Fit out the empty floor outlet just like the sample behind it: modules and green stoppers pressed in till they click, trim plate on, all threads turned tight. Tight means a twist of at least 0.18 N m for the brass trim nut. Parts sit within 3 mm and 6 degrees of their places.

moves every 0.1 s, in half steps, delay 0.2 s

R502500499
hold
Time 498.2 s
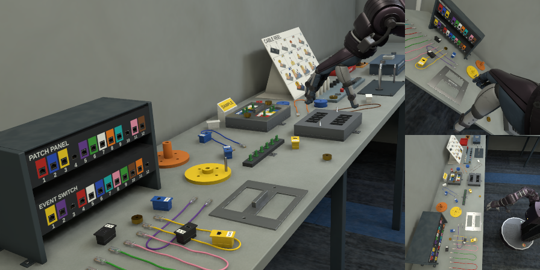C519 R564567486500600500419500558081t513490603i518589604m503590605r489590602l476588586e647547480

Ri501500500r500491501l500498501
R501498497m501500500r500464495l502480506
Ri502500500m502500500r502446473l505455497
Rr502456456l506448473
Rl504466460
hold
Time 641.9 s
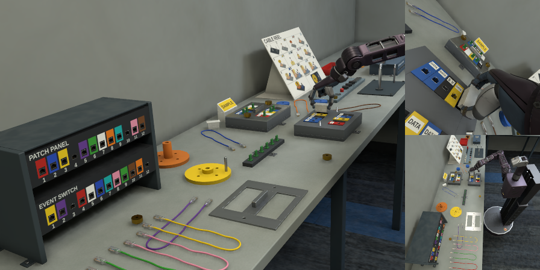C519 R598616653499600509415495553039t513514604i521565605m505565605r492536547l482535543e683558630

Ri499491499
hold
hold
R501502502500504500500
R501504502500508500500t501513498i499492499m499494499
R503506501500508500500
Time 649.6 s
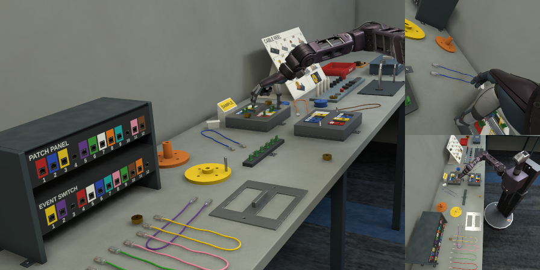C519 R544605630482598502402482509071t513497605i520581605m505581605r492534555l482533550e640558649

B493486546
B495490534
B497493522
hold
hold
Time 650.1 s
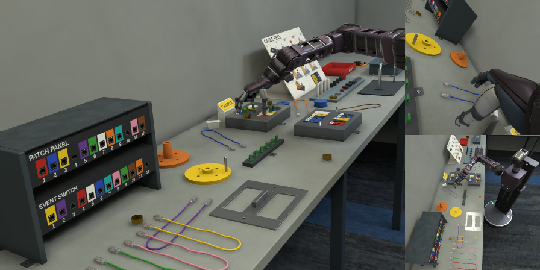C519 R532605615482598499402482492071t513497605i520581605m505581605r492534555l482533550e621558651

hold
hold
hold
hold
R487500518505500497500
R469498541512500496500
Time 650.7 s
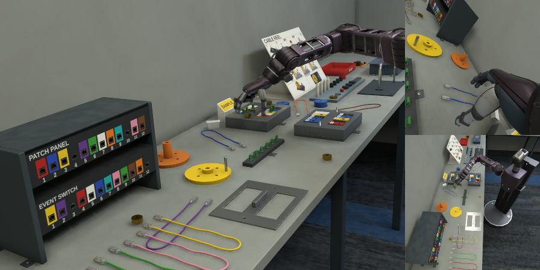C519 R531605614482598499402482491071t513497605i520581605m505581605r492534555l482533550e620558651

R449498570518500495500
R435498591523500492500
R423500608527502491500
R418502615529502491500
R417510618531502490500
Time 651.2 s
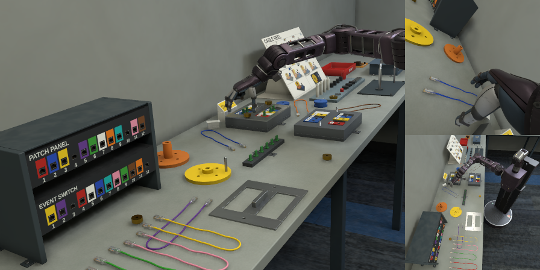C519 R523605627486599509401487490071t513497605i520581605m505581605r492534555l482533550e615559649

R418522615531500490500
R429544598528500492500
R443564577522500495500
R468568546
R488558520509502500500
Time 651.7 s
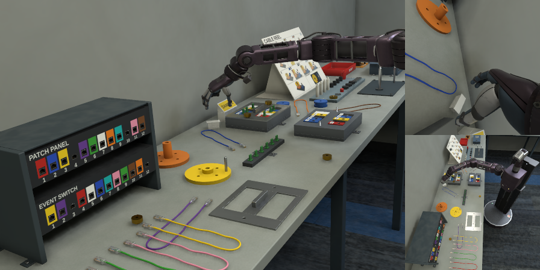C519 R504610655495595531401498488071t513497605i520581605m505581605r492534555l482533550e595564638

R501534506
hold
R504500498
hold
hold
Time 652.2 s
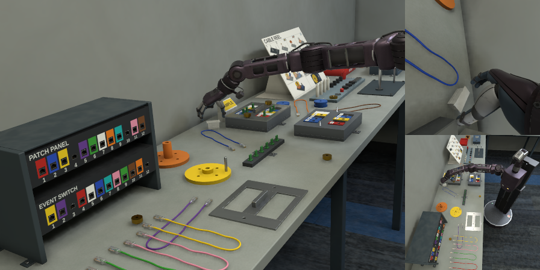C519 R500621662496593537401500489070t512498605i520581605m505581605r492534555l482533550e587569630

hold
Rt500499499
R504496495
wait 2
Rt501498500
hold
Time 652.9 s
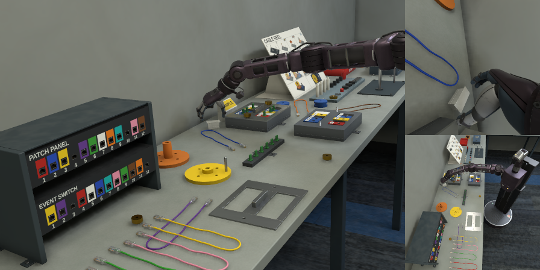C519 R500621662496593538401500489070t512499604i520581605m505581605r492534555l482533550e588569631

hold
R504510495t501512500i500488500m500488500
R504524495498498501500
R504530495t501512500i500488500m500488500
R504526498t500502500i499499500m500499500
R504514498t500512499i499494500m500494499r500500499l500500499
Rt502523496i499489499m500489498r500500497l500500498
